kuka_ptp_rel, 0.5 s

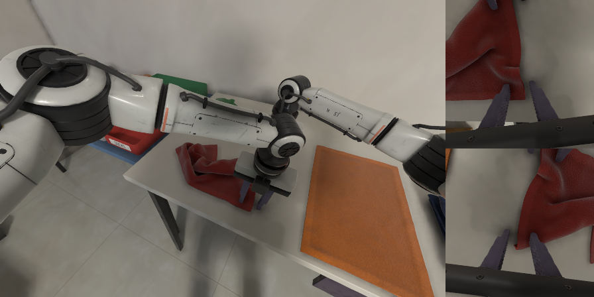R joints 76 29 -74 70 -99 90 56, 566 -171 836, -1 13 -99, 31 94 12, 42. L joints 102 -12 -112 78 101 -74 61, 416 -98 836, 10 9 -99, -42 -90 -12, 41. Torso joints 315. Base. Head -3 43. Camera 152 -4 1289, 73 -4 -68, -5 -100 0

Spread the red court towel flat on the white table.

R: PTP_REL {A1 -0.25, A2 0.13, A3 0.46, A4 0.25, A5 0.34, A6 -0.72, A7 -0.06}
R: GRIP(28.1)
L: PTP_REL {A1 0.22, A2 0.09, A3 -0.34, A4 0.30, A5 -0.40, A6 -0.25, A7 0.35}
L: GRIP(30.4)
